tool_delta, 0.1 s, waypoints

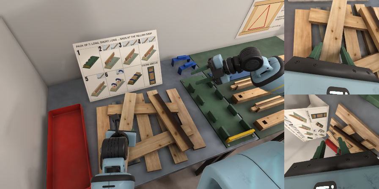R 246 505 515, -76 63 17, 50 73 -47, 41. L -68 649 326, 4 74 67, 100 0 -7, 58. Base. Camera 699, 1 77 64, 100 -1 0

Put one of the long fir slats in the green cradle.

R501493506503507484500 L498500501500500500462 B500501500
